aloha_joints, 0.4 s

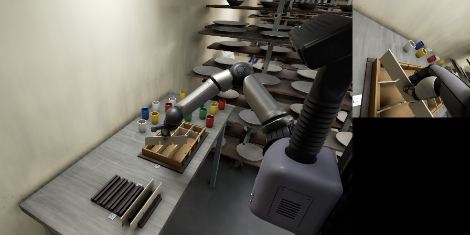R joints 133 29 30 104 -98 -61 114, 543 -196 115, 0 1 -100, 68 -73 -1, 0, tips 13 36 103, 18 49 105, 4 47 103, -10 46 101. Torso joints 769. Base. Camera 150 493 696, 38 -77 -50, -89 -46 4
[2.315, 0.509, 0.526, 1.813, -1.709, -1.061, 1.986, 0.00, 0.013, 0.036, 0.103, 0.018, 0.049, 0.105, 0.004, 0.047, 0.103, -0.010, 0.046, 0.101, 0.769, 0.000, 0.000, 0.000]

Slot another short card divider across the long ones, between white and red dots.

[2.294, 0.597, 0.455, 1.661, -1.633, -1.169, 2.035, 0.00, 0.013, 0.043, 0.101, 0.017, 0.046, 0.104, 0.004, 0.044, 0.102, -0.010, 0.046, 0.101, 0.770, 0.000, 0.000, 0.000]
